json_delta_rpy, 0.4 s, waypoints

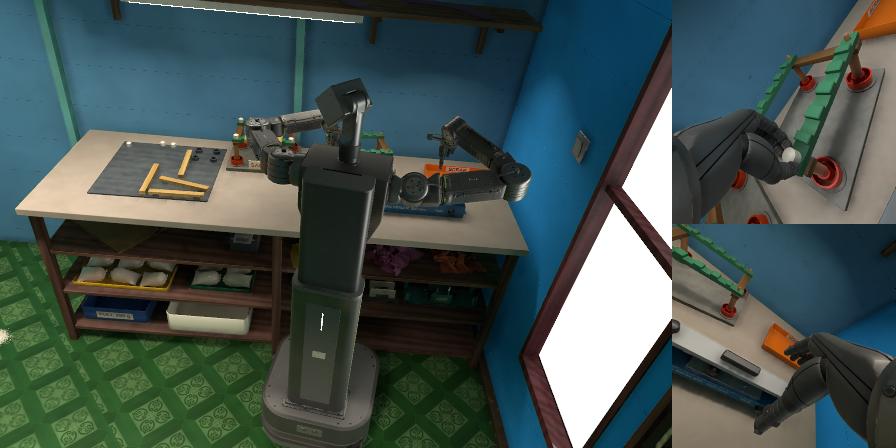R 451 -302 275, 0 0 -100, 100 0 0, 81, tips 13 -10 103, 18 89 104, 3 90 105, -11 90 102, -24 88 86. L 618 131 163, 0 0 -100, -98 18 0, 17, tips 13 -24 105, 18 -55 106, 3 -52 105, -10 -47 102, -23 -49 92. Base. Camera -1286 -170 1184, 80 11 -59, 20 -98 8

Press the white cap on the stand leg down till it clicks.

{"right": {"position": {"x": 0.4, "y": 0.0, "z": -0.1}}, "left": {"position": {"x": -18.4, "y": 0.4, "z": 15.0}, "grip": 0.36, "thumb": {"thumb_x": 0.0, "thumb_y": 5.2, "thumb_z": 0.0}, "index": {"index_x": 0.1, "index_y": -5.8, "index_z": 0.0}, "middle": {"middle_x": 0.0, "middle_y": -7.9, "middle_z": 0.0}, "ring": {"ring_x": 0.0, "ring_y": -12.9, "ring_z": 0.0}, "little": {"little_x": 0.0, "little_y": -8.9, "little_z": 0.0}}}
